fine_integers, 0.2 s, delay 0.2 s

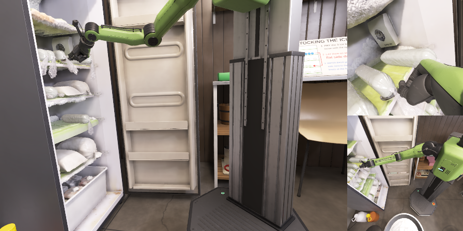R 518 -712 1017, 72 -38 -59, -52 -85 -9, 0, tips 32 59 109, 19 44 119, 4 34 79, -10 37 58. Base. Camera 657 436 882, -56 -81 -19, -82 57 -5
51761,-71168,101742,25401,-7813,13318,0,3181,5873,10877,1854,4434,11923,437,3378,7866,-978,3735,5776,0,0,0

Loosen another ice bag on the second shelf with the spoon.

49740,-69479,101622,25154,-7646,13212,0,2333,5484,11258,1966,3971,11672,440,3359,7596,-981,3742,5778,2,-1,-1
